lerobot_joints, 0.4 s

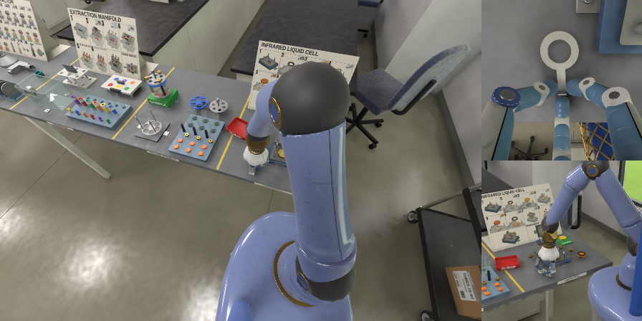R joints -39 28 -12 124 7 25 150, 409 180 16, 8 -1 -100, -61 -79 -4, 12, tips 0 -14 146, 13 7 146, -12 7 147. Torso joints 529. Base. Camera 8 164 703, 52 10 -85, 18 -98 0
{"j1.pos": -39.2, "j2.pos": 28.3, "j3.pos": -11.9, "j4.pos": 123.7, "j5.pos": 7.3, "j6.pos": 24.9, "j7.pos": 150.1, "grip.pos": 8, "thumb_x.pos": 0.0, "thumb_y.pos": -13.7, "thumb_z.pos": 146.1, "index_x.pos": 12.5, "index_y.pos": 7.2, "index_z.pos": 146.0, "middle_x.pos": -11.8, "middle_y.pos": 7.3, "middle_z.pos": 146.7, "t1.pos": 528.8, "forward.pos": 0.0, "left.pos": 0.0, "turn_left.pos": 0.0}

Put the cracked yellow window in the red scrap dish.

{"j1.pos": -35.4, "j2.pos": 28.8, "j3.pos": -9.7, "j4.pos": 120.1, "j5.pos": 9.3, "j6.pos": 31.5, "j7.pos": 146.7, "grip.pos": 9, "thumb_x.pos": 0.0, "thumb_y.pos": -15.0, "thumb_z.pos": 146.1, "index_x.pos": 12.3, "index_y.pos": 7.2, "index_z.pos": 146.1, "middle_x.pos": -13.3, "middle_y.pos": 8.0, "middle_z.pos": 146.6, "t1.pos": 528.8, "forward.pos": 0.2, "left.pos": 0.1, "turn_left.pos": 0.0}
